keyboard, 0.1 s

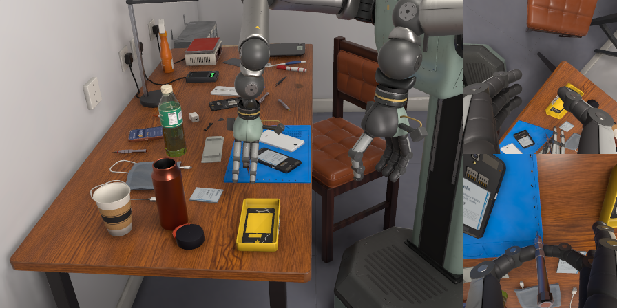R -13 705 1184, -9 100 2, -14 1 -99, 5, tips 0 -13 129, 23 81 144, 0 10 131, -23 81 144. L 245 553 862, -16 98 -8, -90 -18 -40, 52, tips 0 36 145, 23 -34 146, 0 -34 146, -23 -34 146. Base. Camera 770, -4 49 87, 100 8 0

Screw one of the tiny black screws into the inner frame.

R> d2 f1 q1 j2 x5 L> x1
